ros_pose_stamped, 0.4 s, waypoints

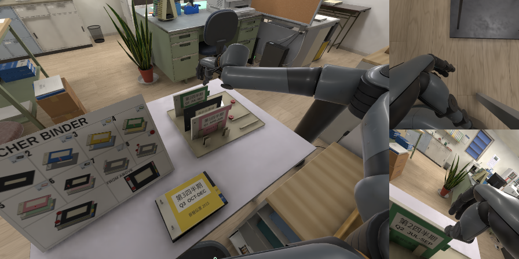R 753 -135 899, 29 15 -94, 89 33 33, 23, tips 17 27 124, 25 66 124, 6 67 125, -14 67 121. L -86 326 323, 69 -11 -72, 56 -54 62, 96, tips 17 13 122, 29 -106 123, 6 -107 125, -18 -107 121. Base. Head -8 48. Camera 128 -11 1263, 66 -9 -74, -14 -99 0
right_pose: {position: {x: 0.7527, y: -0.1349, z: 0.8988}, orientation: {x: 0.559, y: 0.812, z: 0.147, w: 0.078}}
right_gripper: {position: 0.0231}
right_thumb: {thumb_x: 0.0166, thumb_y: 0.0268, thumb_z: 0.1237}
right_index: {index_x: 0.0253, index_y: 0.0662, index_z: 0.1245}
right_middle: {middle_x: 0.0056, middle_y: 0.0665, middle_z: 0.1249}
right_ring: {ring_x: -0.0143, ring_y: 0.0667, ring_z: 0.1209}
left_pose: {position: {x: -0.0862, y: 0.3255, z: 0.3226}, orientation: {x: 0.824, y: 0.423, z: 0.303, w: 0.222}}
left_gripper: {position: 0.0960}
left_thumb: {thumb_x: 0.0169, thumb_y: 0.0127, thumb_z: 0.1219}
left_index: {index_x: 0.0291, index_y: -0.1060, index_z: 0.1235}
left_middle: {middle_x: 0.0056, middle_y: -0.1069, middle_z: 0.1246}
left_ring: {ring_x: -0.0180, ring_y: -0.1070, ring_z: 0.1210}
base: {forward: 0.0000, left: 0.0000, turn_left: 0.000}
head: {pan: -0.140, tilt: 0.837}

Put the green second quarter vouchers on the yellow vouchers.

right_pose: {position: {x: 0.7519, y: -0.1300, z: 0.8461}, orientation: {x: 0.559, y: 0.811, z: 0.154, w: 0.079}}
right_gripper: {position: 0.0230}
right_thumb: {thumb_x: 0.0167, thumb_y: 0.0265, thumb_z: 0.1238}
right_index: {index_x: 0.0248, index_y: 0.0663, index_z: 0.1245}
right_middle: {middle_x: 0.0056, middle_y: 0.0659, middle_z: 0.1243}
right_ring: {ring_x: -0.0144, ring_y: 0.0667, ring_z: 0.1209}
left_pose: {position: {x: -0.0860, y: 0.3253, z: 0.3226}, orientation: {x: 0.824, y: 0.423, z: 0.303, w: 0.222}}
left_thumb: {thumb_x: 0.0168, thumb_y: 0.0126, thumb_z: 0.1220}
left_index: {index_x: 0.0291, index_y: -0.1059, index_z: 0.1235}
base: {forward: 0.0001, left: 0.0000, turn_left: 0.000}
head: {pan: -0.138, tilt: 0.837}
